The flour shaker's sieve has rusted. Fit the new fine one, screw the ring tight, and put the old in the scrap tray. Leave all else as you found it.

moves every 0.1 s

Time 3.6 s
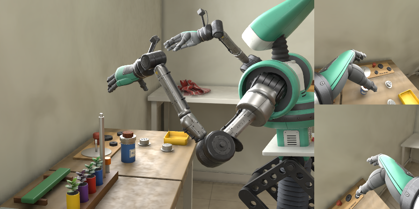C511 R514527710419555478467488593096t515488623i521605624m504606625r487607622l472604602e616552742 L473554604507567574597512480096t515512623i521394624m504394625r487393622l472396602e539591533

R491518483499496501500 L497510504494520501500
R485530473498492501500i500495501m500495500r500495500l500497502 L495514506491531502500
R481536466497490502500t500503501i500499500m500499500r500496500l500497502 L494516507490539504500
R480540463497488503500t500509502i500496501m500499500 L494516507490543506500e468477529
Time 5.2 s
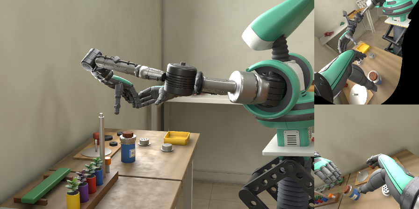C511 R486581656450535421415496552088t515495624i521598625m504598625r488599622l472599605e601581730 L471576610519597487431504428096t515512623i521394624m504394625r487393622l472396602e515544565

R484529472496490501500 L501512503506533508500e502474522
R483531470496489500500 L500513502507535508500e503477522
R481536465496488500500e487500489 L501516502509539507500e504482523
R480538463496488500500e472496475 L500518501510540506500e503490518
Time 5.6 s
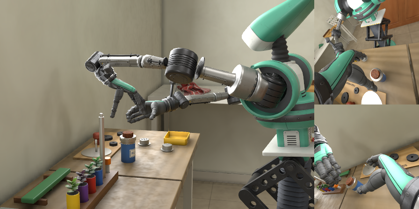C511 R480595642464529411407499537088t515495624i521598625m504598625r488599622l472599605e592583723 L471581611503600492404501473096t515512623i521394624m504394625r487393622l472396602e517534574

R481540462496489500500e470493470 L500521501509535504500e500500511
R484533466497492500500 L500522501507525502500
R489527474499495500500 L500524501
R494516484 L500519500e496513498
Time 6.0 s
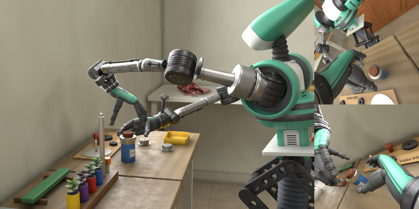C511 R474608629474526407404500527088t515495624i521598625m504598625r488599622l472599605e581580711 L470590612500600500400500501096t515512623i521394624m504394625r487393622l472396602e516535577

R497507494500499500500 L500509501500500500500e498509497
L501502500
hold
L500499500
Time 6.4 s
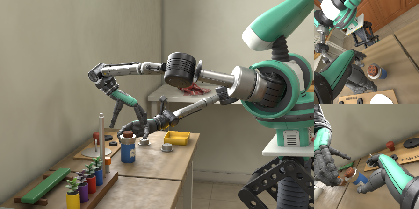C511 R474609629475526407403500526088t515495624i521598625m504598625r488599622l472599605e580580710 L470592612500600500400500502096t515512623i521394624m504394625r487393622l472396602e516538576

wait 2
Lr500501500
Li501500500m501500500r500518501l500505503
Li502500500r501547490l503533506
Li502500500m502500500r502563461l507560489
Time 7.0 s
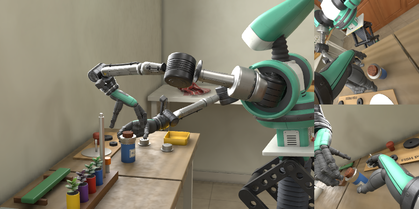C511 R474609629475526407403500526088t515495624i521598625m504598625r488599622l472599605e580580710 L470592612500600500400500502096t515512623i522395624m505394625r488415622l473406607e516538576

Lr502544450l507557460
Lr501518457l502530455
Ll501505469
Lr501500493l500500491
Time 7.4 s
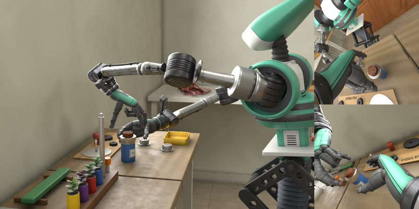C511 R474609629475526407403500526088t515495624i521598625m504598625r488599622l472599605e580580710 L470592612500600500400500502096t515512623i523394624m506394625r489460568l478461564e516538576

R500500499t500503500i500498500m500498500r500498500 Ll501500498
R498506490t500505500i500495500m500495500r500495500l501496502 Lr500500499l501500498
R496512478t500505500i500495500m500495500l501492503
R494515469t500505500i500495500m500495500r500495500
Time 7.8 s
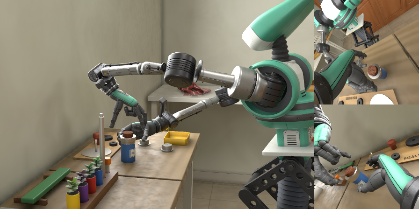C511 R473611625475526407403500526079t515500624i521594625m504594625r488595622l473595607e579582706 L470592612500600500400500502096t515512623i523394624m506394625r490460566l479461561e516538576

R493515467t500505500i500495500m500495500r500495500l500498501
R493511472500501500500i500498500m500499500l500499501
R495507479t500515500i500493500m500496500
R497503489t500503500i500499500m500499500r500499500
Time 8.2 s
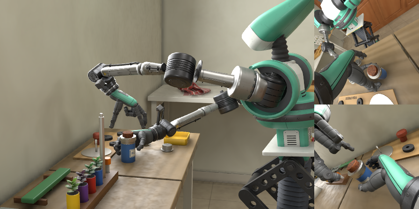C511 R470616613474526407404500526068t515507624i521589625m504591625r488590622l473591608e576587695 L470592612500600500400500502096t515512623i523394624m506394625r490460566l479461560e516538576

Rt500498500m500498500
Rt500493500
Rt500496500
hold
hold
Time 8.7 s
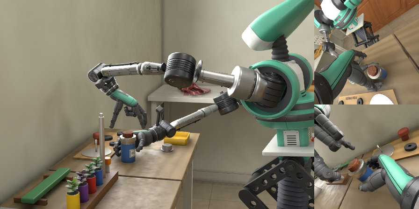C511 R470616612474526407404500527069t515505625i521589625m504589625r488590622l473591609e576587694 L470592612500600500400500502096t515512623i523394624m506394625r490460566l479461560e516538576

R501500500500499499500t500504500i500495500m500495500r500495500l500494501 L501503499t500495501i501508501m500505500
R500500500500498499500t500510500i500490500m500489500r500489500l500488501 L501506499t500490501i501514501m500511500
R500500501500498500500t500511500i500488500m500488500r500488500l500488500 L501510498t500489501m500512500
R500499500500498500500t500511500i500489500m500489500r500489500l500492499 L501512498t500494500i500505500m500505500e498508495
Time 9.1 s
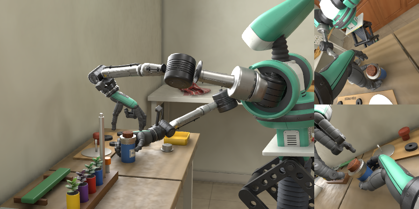C511 R470617612476526406403500525052t515512625i521580625m504580625r488580622l473580610e574584694 L470594612500600500400500502082t515503624i524407625m506404625r490460566l479461560e515539575

R500500500500498500500t500497500i500495500m500499500r500495500 L501513499t500495500i500502500m500505500e498509496
Rt500506499m500499499r500499500l500498500 L500512500t500495500i500503500m500502500l500500499e498510498
R500500500500498500500t501522496i500492498m500496498r500498500 L500511500t500488501i499507500m500506500r500500498l500500498e498510498
Rt503537491i500485497m500491498r500496499 L500511500t500497500i500501500m500501500r501500500l500500499
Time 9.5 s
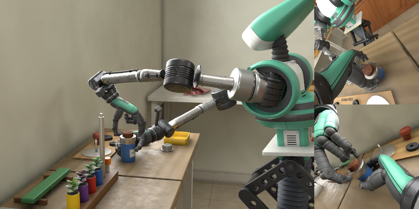C511 R470617612479526406403500522049t515513624i521576626m504578625r488577622l473576609e573581694 L470600612500600500400500502071t515496625i524411625m506408625r490460566l479461559e515543574

Rt503537490i499483496m500490498 L500509500t500502500i500497500m500501500
R500501500t502538489i499479495m500487497r500495499l500498500 L500506500i500496500r500500501l500500501
Rl500497500 L501503500
hold
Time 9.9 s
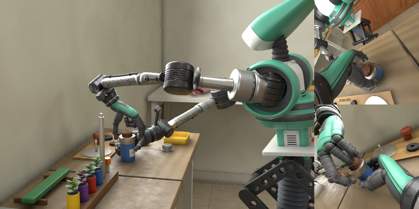C511 R470617612479526406402500522047t516515624i521577625m504577625r487577622l473574609e572580694 L471603612500600500400500502073t515497625i524409625m506409625r490460566l478461560e514544574

R500502500t501535491i500481496m501488498
Rt501532492i500482497m501489498
Rt500530493i500483497r501496499 L500499500499500500500
Rt500527494i499485497m500490498
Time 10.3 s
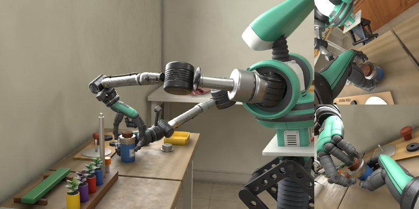C511 R470617612479526406402500522047t516515624i522576626m505577625r488577622l473573609e572580693 L471603612500600500400500502073t515497625i524409625m506409625r490460566l478461560e514544573

Rt500525495i499486497m500491498r500497500
Rt500524496i499488498
Rt499523496m500492499r500498500 L499500500t500498500i500503500m500503500
Rr500497499 L498500501501499500500t500492500i500508500m500508500
Rt500527494i499487497m500492498 L497500501t500499500i500501500m500501500
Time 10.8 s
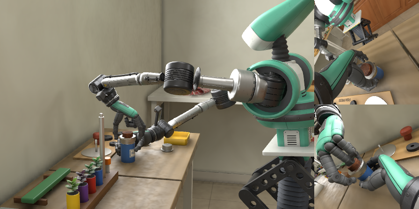C511 R470617612479526406402500522048t515514624i521576625m504577625r488577622l473573609e572580693 L470602612500600500400500501067t515495625i524412625m506412625r490460566l478461560e514544574

Rt500529494i499486497m500491498 L498500501501498500500t500490500i500504500m500505500r500500499l501500499
Rt501530493i499485497 Lt500499500m500502500r500500501l501500500
Rt501532492i500484497m500490498 L500500500500498500500t500497500i500504500m500505500r500500501
Rt501533492 L500500500500496500500t500497500i500505500m500505500r500500501
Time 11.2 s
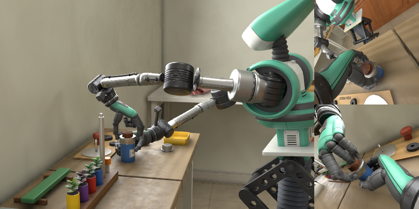C511 R470617612479526406402500522047t515514624i521576625m504577625r488577621l473573609e572580693 L470603612500600501400500499059t515490625i524416625m506416625r490460566l479461559e514545574

L500500500500484500500
Rt500531493 L500500500500470500500t500499500i500501500m500501500r500500499
L499499499500455500500t501484498i499507499m500507498r500500498l500500498
Rt500529494i499485497 L499499499500445500500t502470494i499514498m500514496r500500497l500500497
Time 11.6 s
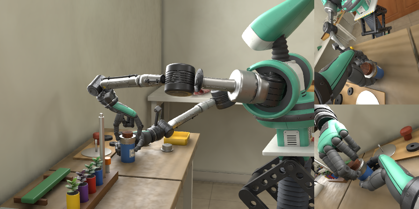C511 R470617612479526406402500522047t515514624i522576625m504577625r488577621l473573609e572580693 L470603612499600500408499461055t515489625i524418625m506418625r490460566l479461559e515544564

L499499499500440500500t503466493i499517498m500517496r500500497e517502435
Rt500527494i499486497m500491498 L499498499500439500500t502472495i499515499m500515497r500500497l501500497
L499498499500438500500t502475495m500514497r500500497
L499498499501439500500t501481497i498512499m500512498r500500497l501499498e529496449
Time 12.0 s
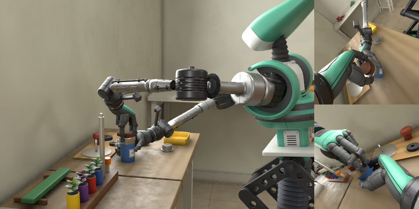C511 R470617612479526406402500522047t515514624i521576625m504577625r488577621l473573609e572581693 L470603612500600498469498405053t515487625i525418626m506419625r490460562l479461556e523545539

L499498500501445501500t501486498i498509499m500509499r500500497l500500498
Rt500529494i499485497m500490498 L500498500501451501500t500490499i498507499m500508499l500500498
L500499501500454501500t500493499i499506499m500506499r500499497l500500498
L500498501500456500500m500505499l500499498
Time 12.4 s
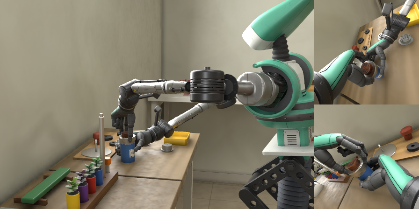C511 R470617612479526406402500522047t516514624i521576625m504577625r488577621l473573609e572580693 L470603612500600499540499408054t516488624i524418625m506419625r490460559l479461553e532543527

L500498501500457500500t500491499m500506499e506502492
L500499500500456500500t500487499i499506500m500507499r499499499l500499499e500508497
Re500503502 L500499499500453500500t501486499i499507500l500499499e494512504
L499498499500449500500r500499499
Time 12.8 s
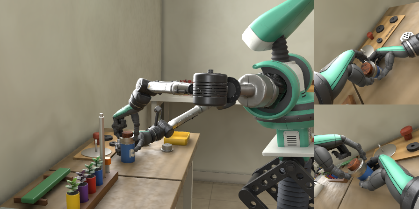C511 R470617612479526406402500522047t515514624i521576625m504577625r488577621l473573609e572581694 L470603612500600499586499449054t515489624i524419625m506419625r490459557l478459551e533546525

L499499500500444500500r500499499l500499499
L499499501499441499500t500487499
L500499501499439499500
L500500501499438499500e474489552
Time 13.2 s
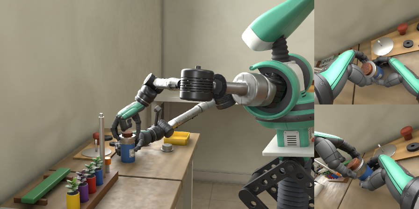C511 R470617612479526406402500522047t516514624i521576625m504577625r488577621l473573609e572581694 L470602612501600500596499528054t515489624i524419626m506419626r490458556l478458551e524544539

L500500500499438499500
L501500500499438499500e482495553
L501501501499438498500e487492553
Rt499528493 L501500501499440498500e492487551
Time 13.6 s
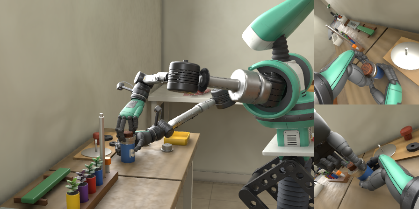C511 R470617612479526406402500522047t515514624i521576625m504577625r488577621l473573609e572580693 L470602612500600501540499592054t515489624i524419626m506419625r490458556l478458551e516541559

L500499501499448499500e496490542
L500500501500459499500t502487499i499506499r500499499e498496530
Rt500530493i500484497m500490497r501497500 L500500500500476499500
hold
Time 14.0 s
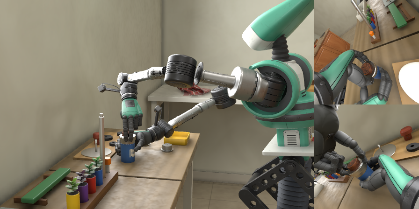C511 R470617612479526406402500522047t515514624i521576625m504577625r488577621l473573609e572580693 L470602612500600500483500599054t515489624i524419625m506419626r490457556l478458551e516538572

hold
L499500500t501490499i499504500m500505499
L498500500501501500500t500497500i500502500m500502500
L499500500501502500500t500501500i500499500m500499500
